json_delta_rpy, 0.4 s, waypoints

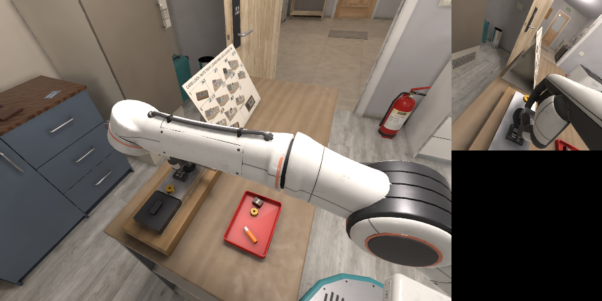R 807 -57 105, 8 -3 -100, 6 -100 3, 3, tips 25 48 154, 26 81 157, 9 64 89, -15 61 80, -31 59 72. Base. Camera 444 241 581, 41 -58 -70, -85 -53 -7

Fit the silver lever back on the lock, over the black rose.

{"arm": {"position": {"x": -0.7, "y": -0.6, "z": 4.1}, "rotation": {"roll": 0.0, "pitch": 0.6, "yaw": 0.0}, "grip": 0.00, "thumb": {"thumb_x": 3.7, "thumb_y": 28.0, "thumb_z": -15.0}, "index": {"index_x": 5.9, "index_y": -27.6, "index_z": -18.2}, "middle": {"middle_x": 0.0, "middle_y": -0.6, "middle_z": 0.3}, "ring": {"ring_x": -0.3, "ring_y": 0.1, "ring_z": 0.1}, "little": {"little_x": 0.8, "little_y": -0.4, "little_z": 0.6}}}
